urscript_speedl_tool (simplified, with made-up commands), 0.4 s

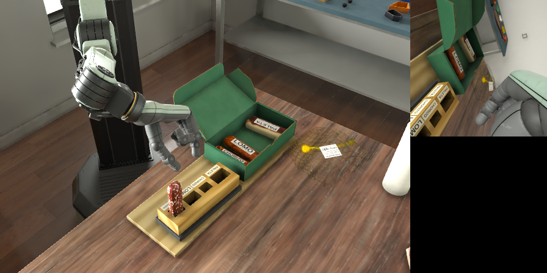R -44 651 661, 42 82 -40, 69 0 72, 24, tips 20 26 148, 20 87 150, 8 53 85, -14 50 75. Base. Camera 843, 0 67 75, 100 0 0

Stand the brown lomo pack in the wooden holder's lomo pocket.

speedl(in_tool([0.021, 0.218, 0.055, 0.02, 0.25, 0.02]), a=5)
rq_move(201)
set_thumb([0.000, 0.000, 0.000])
set_index([0.000, 0.000, 0.000])
set_middle([0.001, -0.001, 0.004])
set_ring([0.000, -0.002, 0.004])
set_base([0.000, 0.000, 0.000])
